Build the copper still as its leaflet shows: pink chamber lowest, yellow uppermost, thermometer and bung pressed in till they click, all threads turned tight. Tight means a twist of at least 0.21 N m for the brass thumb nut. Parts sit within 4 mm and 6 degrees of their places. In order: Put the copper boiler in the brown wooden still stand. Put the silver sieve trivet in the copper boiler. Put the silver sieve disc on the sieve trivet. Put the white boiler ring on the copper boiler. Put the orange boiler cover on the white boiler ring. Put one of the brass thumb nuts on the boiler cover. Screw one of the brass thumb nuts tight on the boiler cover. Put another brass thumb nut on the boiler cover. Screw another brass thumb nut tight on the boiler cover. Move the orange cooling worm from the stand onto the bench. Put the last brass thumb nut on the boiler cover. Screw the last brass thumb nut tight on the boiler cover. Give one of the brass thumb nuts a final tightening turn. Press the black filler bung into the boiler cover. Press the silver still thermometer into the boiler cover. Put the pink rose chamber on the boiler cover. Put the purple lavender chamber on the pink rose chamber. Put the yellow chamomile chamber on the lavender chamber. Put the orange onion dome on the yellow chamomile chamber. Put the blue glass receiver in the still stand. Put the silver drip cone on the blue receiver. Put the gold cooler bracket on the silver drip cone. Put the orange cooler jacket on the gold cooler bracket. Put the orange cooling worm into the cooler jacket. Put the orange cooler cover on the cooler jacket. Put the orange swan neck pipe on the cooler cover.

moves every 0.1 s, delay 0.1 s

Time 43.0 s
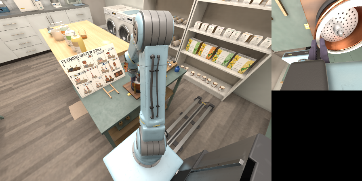C549 R494634388499600499576501564008e511529329

hold
R500501500
hold
hold
R500501500500500500512
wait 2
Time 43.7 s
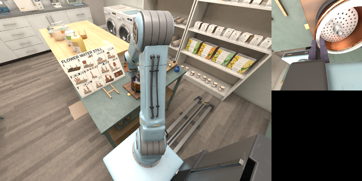C549 R494634388499600499576501564008e511529329

hold
R500497500500499500540
R498490500500499501540
R497483508502499502540
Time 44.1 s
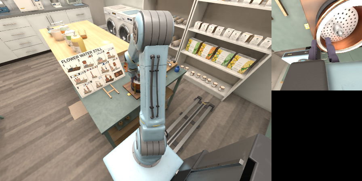C549 R494633388499600499576501565026e511528329

R495481523503497504531
R493485537503495506500
R491492548504495507500
R490498552505495507500
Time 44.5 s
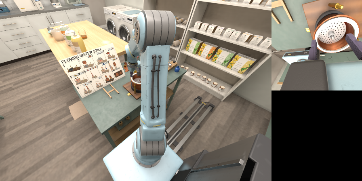C549 R492626398493600503573503568069e512529330

R490501554505495506500
R491503554505495507500
R490506554506494507500
R491508553506494507500
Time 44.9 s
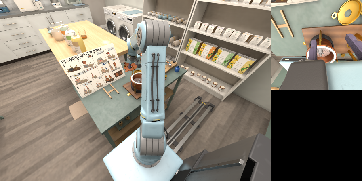C549 R488626421483598509567505574069e514539346

R490509553506495507500
R491512552506496506500
R490515552506495506500
R490520549507495507500
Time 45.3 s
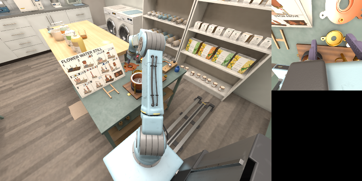C549 R484630444472595515560505580069e516554361

R492526547507495507500
R493532540507495506500
R494538531506496505500
R495535520505497505500
